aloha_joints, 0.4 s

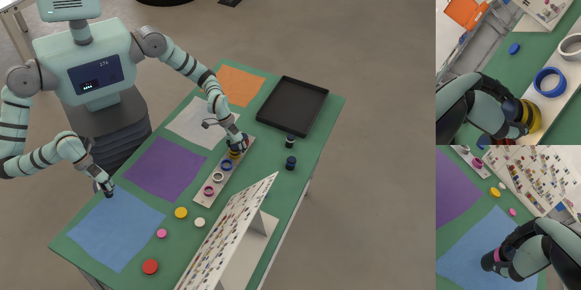R joints 33 39 -29 129 68 -108 67, 430 -129 96, 0 0 -100, 90 43 0, 22, tips 12 21 104, 17 56 105, 3 56 104. L joints 14 43 -2 114 55 -103 71, 473 376 50, -1 2 -100, -94 -34 1, 41, tips 12 -11 105, 17 -64 105, 3 -65 106. Torso joints 255. Base. Camera 1206 -125 1103, -56 33 -76, 50 87 0
[0.253, 0.754, -0.043, 1.991, 0.956, -1.802, 1.247, 0.51, 0.012, -0.011, 0.105, 0.017, -0.064, 0.105, 0.003, -0.065, 0.106, 0.571, 0.680, -0.509, 2.245, 1.194, -1.878, 1.164, 0.28, 0.012, 0.021, 0.104, 0.017, 0.056, 0.105, 0.003, 0.056, 0.104, 0.255, 0.000, 0.000, 0.000]

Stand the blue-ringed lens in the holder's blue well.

[0.299, 0.776, -0.010, 2.009, 1.045, -1.902, 1.291, 0.73, 0.012, -0.004, 0.105, 0.017, -0.074, 0.105, 0.003, -0.075, 0.106, 0.572, 0.680, -0.509, 2.244, 1.195, -1.879, 1.164, 0.09, 0.015, 0.048, 0.094, 0.017, 0.037, 0.097, 0.004, 0.048, 0.101, 0.256, 0.000, 0.000, 0.000]
